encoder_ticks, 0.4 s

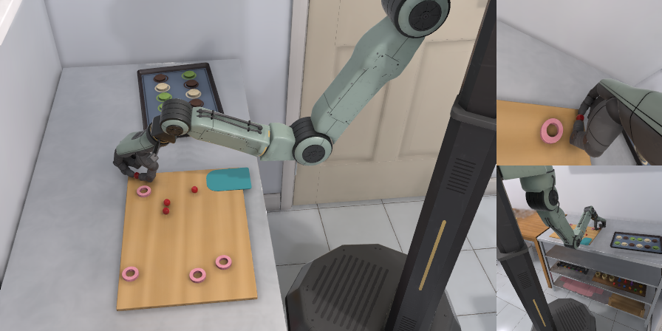R joints -35 24 91 -19 -81 28, 639 324 808, 3 0 -100, 100 6 3, 4, tips 22 39 129, 24 71 130, 8 52 85, -14 49 76. Torso joints 571. Base. Camera -112 1126 1796, 35 -66 -67, -89 -46 0
1654,2316,3079,1831,1132,2370,4,22,39,129,24,71,130,8,52,85,-14,49,76,571,0,0,2048

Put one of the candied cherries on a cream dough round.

1656,2323,3095,1832,1111,2361,2,22,40,128,24,70,130,8,52,86,-14,49,75,571,0,0,2048
